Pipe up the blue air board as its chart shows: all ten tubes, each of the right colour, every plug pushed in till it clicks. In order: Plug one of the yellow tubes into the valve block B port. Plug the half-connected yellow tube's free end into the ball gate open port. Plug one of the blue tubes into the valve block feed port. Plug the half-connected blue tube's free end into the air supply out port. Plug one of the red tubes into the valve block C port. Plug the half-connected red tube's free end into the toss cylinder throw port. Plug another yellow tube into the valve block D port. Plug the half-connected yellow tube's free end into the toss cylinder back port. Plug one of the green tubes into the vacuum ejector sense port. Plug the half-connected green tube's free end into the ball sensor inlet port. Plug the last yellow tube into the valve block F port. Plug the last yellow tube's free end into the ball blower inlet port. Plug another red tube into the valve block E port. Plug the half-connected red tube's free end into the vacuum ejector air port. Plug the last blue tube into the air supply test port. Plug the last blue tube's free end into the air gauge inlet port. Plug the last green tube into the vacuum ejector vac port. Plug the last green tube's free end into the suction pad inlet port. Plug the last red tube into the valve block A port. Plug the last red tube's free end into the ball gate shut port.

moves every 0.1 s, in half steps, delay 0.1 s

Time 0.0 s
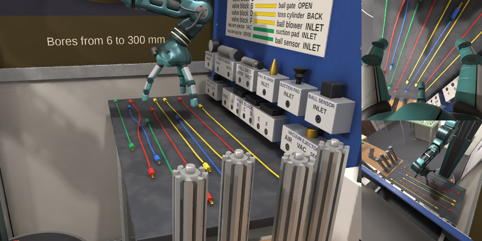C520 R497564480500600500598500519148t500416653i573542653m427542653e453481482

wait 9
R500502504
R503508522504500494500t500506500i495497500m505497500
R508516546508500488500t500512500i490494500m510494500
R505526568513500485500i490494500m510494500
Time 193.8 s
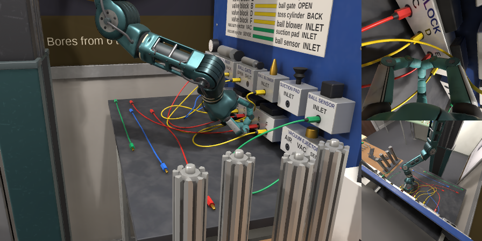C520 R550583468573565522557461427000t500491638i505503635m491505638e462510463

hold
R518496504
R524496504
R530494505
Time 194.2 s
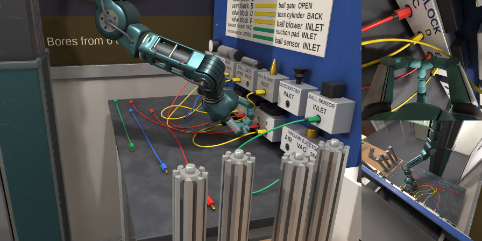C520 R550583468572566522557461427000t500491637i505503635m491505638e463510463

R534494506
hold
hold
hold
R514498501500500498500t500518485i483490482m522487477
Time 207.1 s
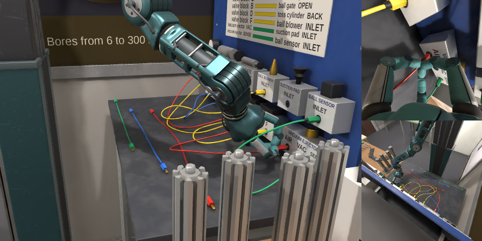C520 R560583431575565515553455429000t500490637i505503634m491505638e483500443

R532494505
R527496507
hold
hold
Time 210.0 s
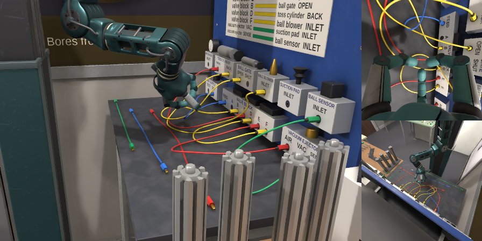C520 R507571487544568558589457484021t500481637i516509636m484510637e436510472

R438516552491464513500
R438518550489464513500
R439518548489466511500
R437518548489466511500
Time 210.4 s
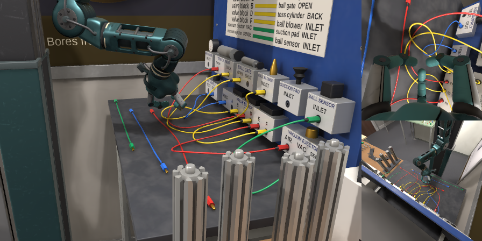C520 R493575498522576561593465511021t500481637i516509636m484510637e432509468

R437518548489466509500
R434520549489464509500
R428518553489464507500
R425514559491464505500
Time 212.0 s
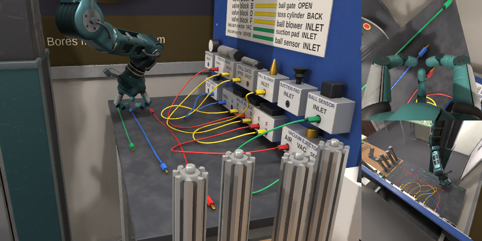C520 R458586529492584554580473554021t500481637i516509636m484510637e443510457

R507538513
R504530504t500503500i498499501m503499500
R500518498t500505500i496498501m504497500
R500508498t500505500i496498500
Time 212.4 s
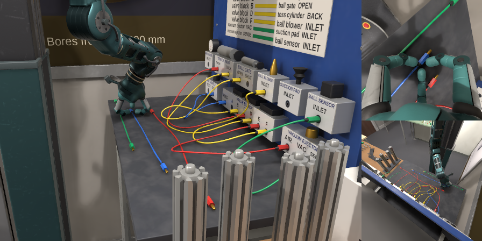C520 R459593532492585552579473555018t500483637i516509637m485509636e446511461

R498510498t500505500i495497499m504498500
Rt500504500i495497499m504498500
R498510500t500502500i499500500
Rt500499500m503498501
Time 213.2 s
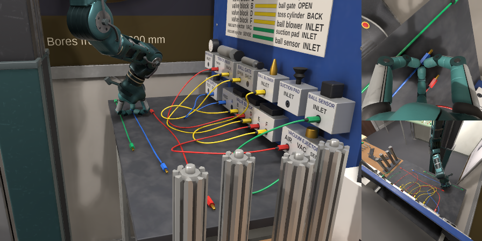C520 R459593532493585552579473555007t500488637i511506635m490506636e446511461

R498482500t500505497m505497496
R500468500m506496495
R500452500t500505497i497498500m507496495
R500446500t500505497i496497498
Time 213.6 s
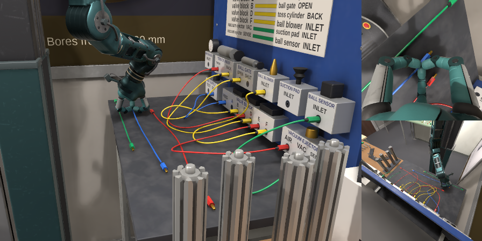C520 R459588532492585552579473555003t500490636i507504633m491505635e444510459

R500464500t500506497i495497498m508496495
Rt500507496i495497497m509495494
Ri495497496m510494493
R500500500t500508494i494496495m511494492
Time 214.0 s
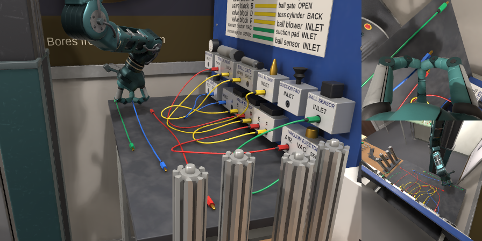C520 R459582531492585552579474555001t500490636i506503633m491505636e443510457

Rt500509494i493496495
R500496500500502500500m512493491
R504482504502510500500t500510493i492495494m513493490
R509470511502520500500t500511493i491495493m513492489
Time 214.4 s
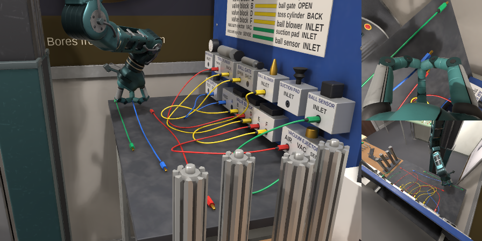C520 R459582532493585552580473554001t500490636i505503634m491505636e443510457

R520464524502530500500t500511492i491495492m514492488
R528462537502534500500t500512492i490494492m515491488
R539466546504536500500
R545470549504538498500t500513490i489493490m516491486
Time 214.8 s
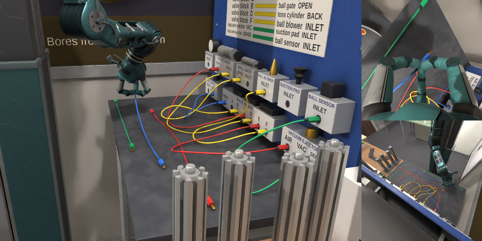C520 R464574537505584554590473535001t500490637i505503634m491505637e444510457

R551472554504540498500t500514490i488493489m517490485
R551472554504538498500t500514489i487493488m518490484
R553474550504538498500
R555476548502538498500
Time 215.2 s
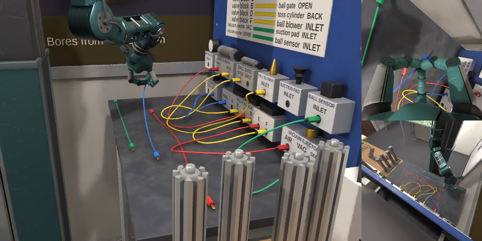C520 R475568548520583553596472508001t500490637i505503634m491505637e447511463

R555478548502538498500
R556482546504538498500
R556488542504538496500
R556496540504538496500
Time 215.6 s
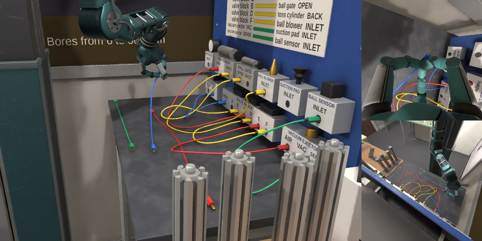C520 R487564558535581546594471480001t500490637i505503634m491505637e452511471

R555508536504538496500t500516487i485491486m520489481
R553522532504538496500t500518486i483490484m522487479
R554540526502538496500t500518485i482490483m523487478
R552552520502538496500t500519484i482490482m523487476
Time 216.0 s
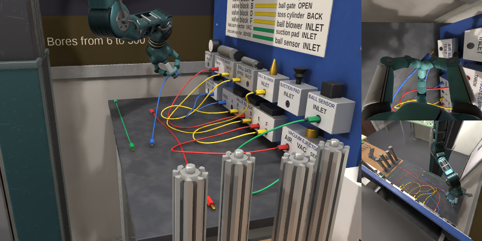C520 R499567565549579536584469454000t500490637i505503634m491505637e456510479

R551560515502538496500t500520483i481489480m524486475
R549560511504538496500
R545550509502534496500
R539538508502530496500
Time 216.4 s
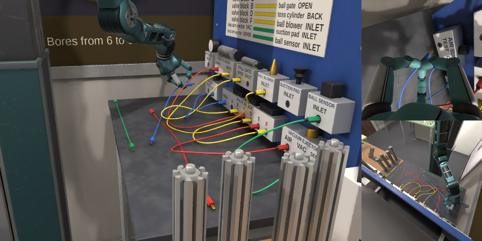C520 R511579568559578522567469432000t500490637i505503634m491505637e460508488

R531522507500524496500
R523510506500518498500
R514502503
Rt500517487i485491486m520488481
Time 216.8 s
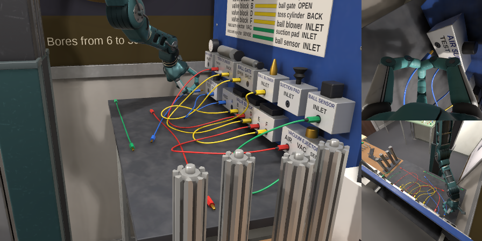C520 R517583569563576513555468423000t500490637i505503634m491505637e463506495

R500500498500500500500t500515488i487492488m518489483
hold
hold
R511496507500498498500
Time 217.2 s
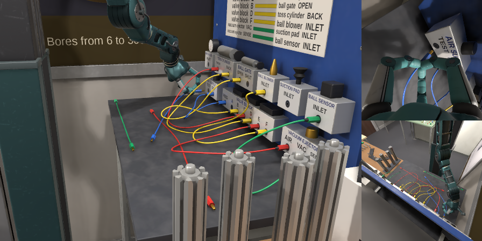C520 R517583569563576513554468422000t500490638i505503634m491505638e463506494

R523494512501498494500
R523498508500498496500
R514508499
R511510495
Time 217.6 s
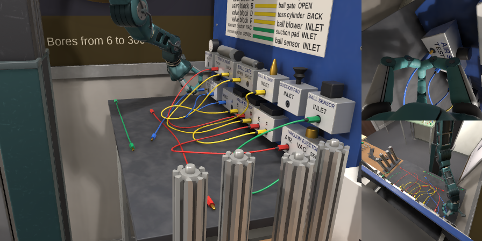C520 R521583571565575514555467423000t500490638i505503634m491505638e466504497

R509508495500500498500
R506500501503500492500
R504494504504500484500
R509492507504500480500
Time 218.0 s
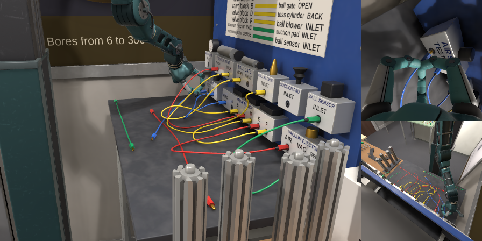C520 R522584570567572515553466423000t500490638i505503634m491505638e465504497

R513494507506500481500t500516487i485492486m520489481
Rt500518486i483490484m521488479
Rt500519484i482489481m523487476
R510496503t500520483i481489480m524486475
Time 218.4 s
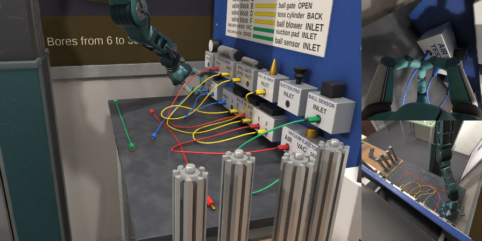C520 R523583571574565516550462422000t500490638i505503635m491505638e464505497

hold
hold
R515496506500500498500
R521496508
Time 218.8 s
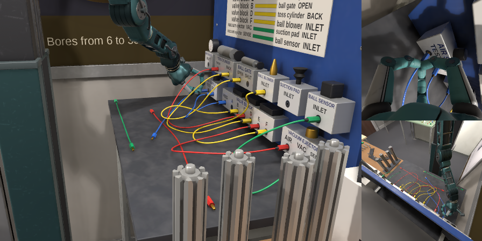C520 R523583571574565516550462422000t500490638i505503635m491505638e465504497

R527494509
R531494511
R525496509
hold
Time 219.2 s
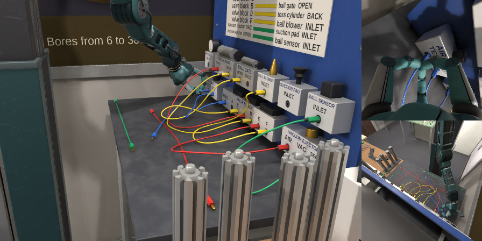C520 R525583571574565516550462422000t500490637i505503634m491505637e466503499

R523494508
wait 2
R512496503500500498500t500518485i483490483m522487478
R502500500500500500500t500508492i494496493m511493489
R500500500t500495498i507504500m498501497
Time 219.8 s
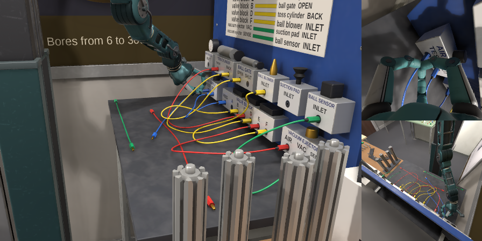C520 R525583571574565516550461422000t500490637i505503634m491505637e466504498

R500498498t500491499i511507502m493504499
R494492497t500490501m491505500
R484486496t500493501
R474478495t500498500m497502501
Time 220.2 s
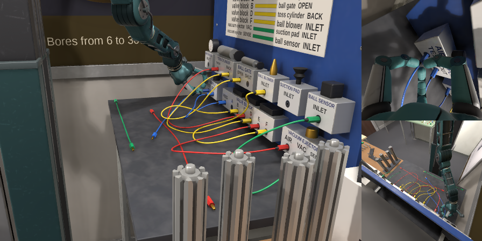C520 R524582571574565516550462422018t500482637i514508636m485509636e464505496

R467474491500502500500
R465470486500512502500
R468464483500522504500
R474454479499532506500
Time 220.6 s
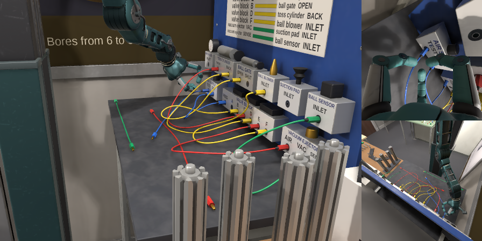C520 R517576569574566512546462420021t500481636i516509636m483510637e459508490

R483448474499536506500
R493444471501538506500
R499444468503540506500
R504444464503540506500
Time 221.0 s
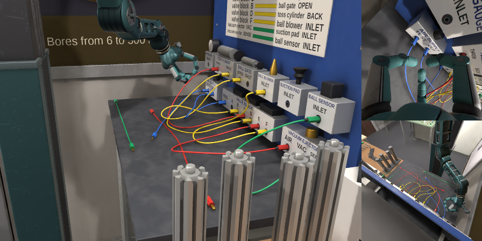C520 R514565563571570494526465410021t500481636i516509636m483510637e457508489

R508446461501538506500
R511452457502538504500
R513456453502538504500
R513460449502538504500
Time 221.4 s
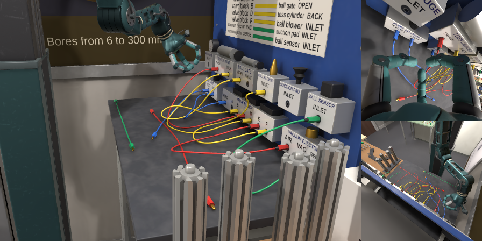C520 R516554554564573476502468405021t500481636i516509636m483510637e457508488

R514464445504538504500
R512470441504538502500
R515472437502538502500
R515474435502538504500
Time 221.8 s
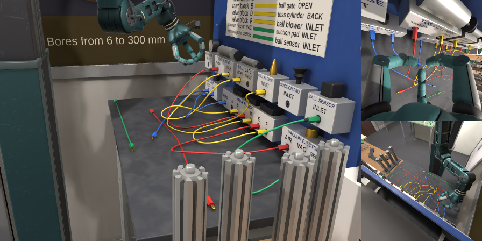C520 R518547541553576462477470407021t500481636i516509636m483510637e458509486

R517476435502538502500
R517480431502538502500
R517482429502538502500
R516482427502538504500
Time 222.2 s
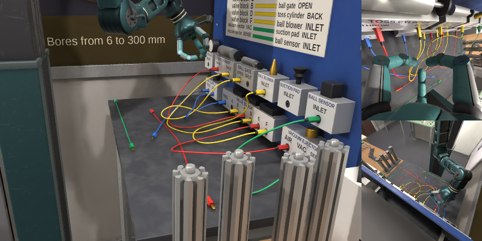C520 R521542527539578451453471416021t500481636i516509636m483510637e459509484

R518482427502538504500
R517482429502538504500
R517484433502538502500
R516486441502534502500
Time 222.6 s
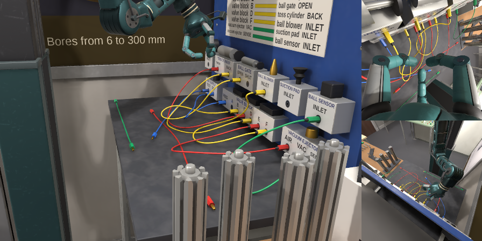C520 R524539511522580444433471432021t500481636i516509636m483510637e461509482

R513488451502530502500
R510492465502524502500
R506496479502518500500
R503498490500510500500
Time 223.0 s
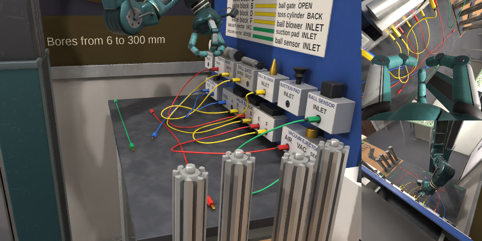C520 R526537502509581443421471446021t500481636i516509636m483510637e464509482

hold
hold
hold
B496500500
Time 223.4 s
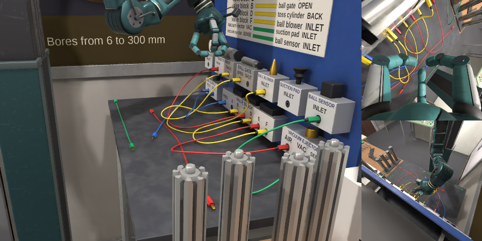C520 R526537501507581442419471449021t500481636i516509636m483510637e464509482

B486500500
B472500500
B457500500
B447500499
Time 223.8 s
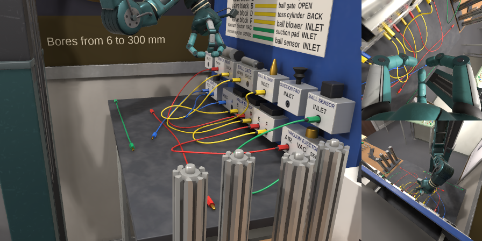C520 R520537500507581442419470449021t500481636i516509636m483510637e454509479

B440500499
B439500499
B443500500
B451500500
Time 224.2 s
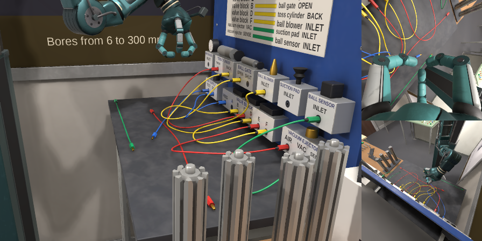C520 R494536493508581442419471449021t500481636i516509636m483510637e430509473

B462500500
B476500500
hold
hold
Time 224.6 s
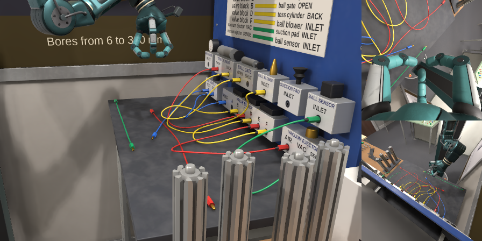C520 R480536489508581442419472449021t500481636i516509636m483510637e419509470

hold
hold
hold
hold
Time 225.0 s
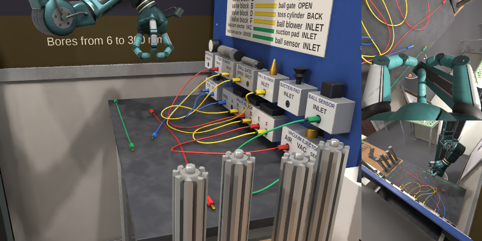C520 R482537490507581442419471449021t500481636i516509636m483510637e419509470

R496500500
R500508500e500508500
R504522500e500522500
R504534500e500536500
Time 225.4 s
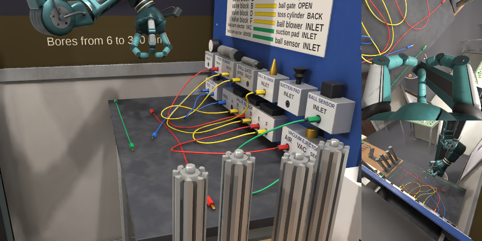C520 R481538490508581442419471449021t500481636i516509636m483510637e419511470

R500544500e500542500
R498552500e498544498
R498552500e496544498
R500546500e498542498
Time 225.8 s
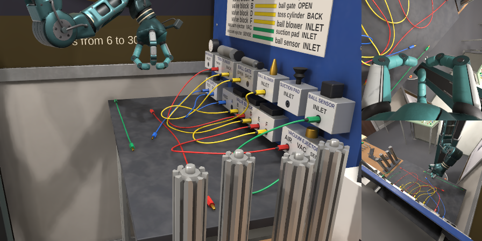C520 R482548490508581442419471449021t500481636i516509636m483510637e419520470

R500540500e500542500
R500544500e500542500
R500542500e500542500
R500540500e500542500
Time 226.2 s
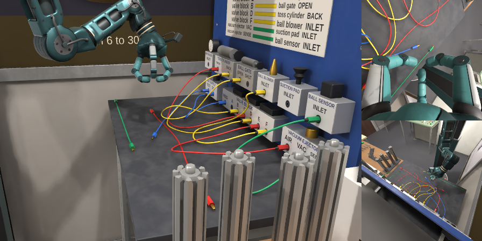C520 R482557490508581442419471449021t500481636i516509636m483510637e419528470

R500540500e500542500
R500540500e500542500
R500542500e500542500
R500542500e500542500
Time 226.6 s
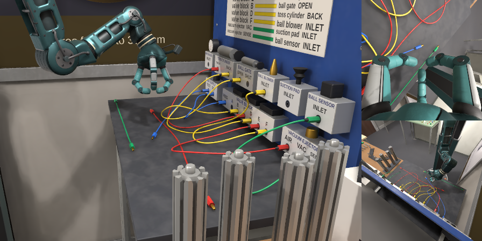C520 R482566490508581442419471449021t500481636i516509636m483510637e419537470

R500540500e500542500
R500540500e500542500
R500534500e502542502
R500524500e504536502
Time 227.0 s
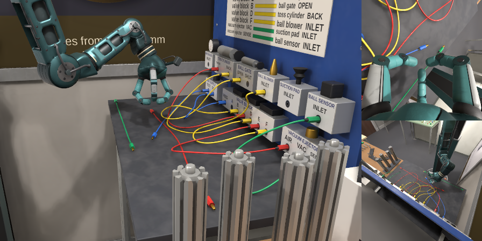C520 R482575490508581442419471449021t500481636i516509636m483510637e419546470

R500512500
hold
R500500500
hold
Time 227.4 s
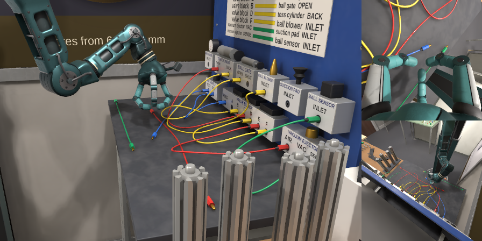C520 R482577490508581442419471449021t500481636i516509636m483510637e419549470

hold
R494500481502498498500
R490500463506498499500
R502510446508502501500
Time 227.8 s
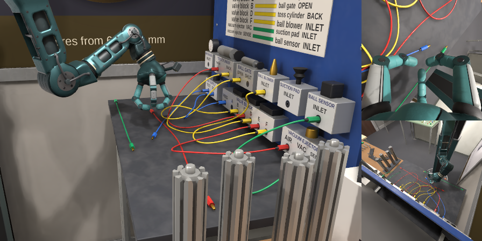C520 R481577486509582444420473447021t500481636i516509636m483510637e417549467

R518524442508504503500
R519546458506504503500
R510560481502504502500
R502558496
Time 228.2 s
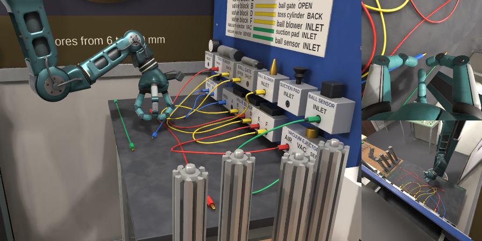C520 R483585478505585447418473449021t500481636i516509636m483510637e414550462

R498548500
R498536500
R500524500t500503500i498499500m503498500
R500514500t500506500i496498500m505497500
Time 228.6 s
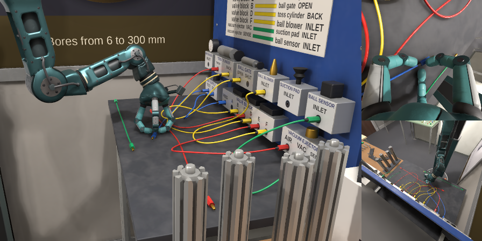C520 R483593478505585447418473449020t500481636i516509636m484509636e413550462

R500510500
R502510498t500504500i496498500m504498500
R502510498t500504500i496498500m504498500
R502510498i496498500
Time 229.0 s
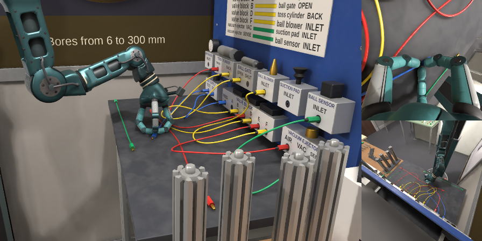C520 R483593478505585448418473449009t500488636i512507636m489506636e413550461

Rt500504500i500500501m503498501
Rt500502499i496498498m502499499
Rt500503498i494497497m504498498
R500504496
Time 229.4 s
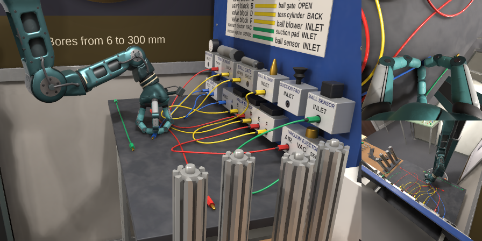C520 R483593478505585447418473449007t500489637i512507636m490506635e413550462

R500496496m504498498
R500482496
R500468498t500504497i497498498m505497497
R500452500t500504497i497498498m506497496
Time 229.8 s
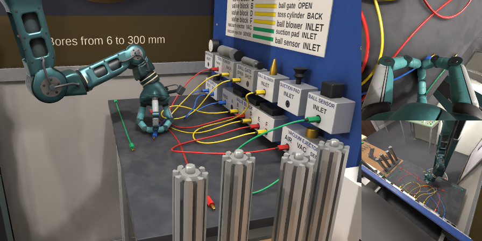C520 R483590477505585447418473449003t500490636i507504634m490506636e413550462

R500446502t500505497m506496496
R502464500i497498498m507496495
R500488500t500506496i497498498
Ri496498498m509495494
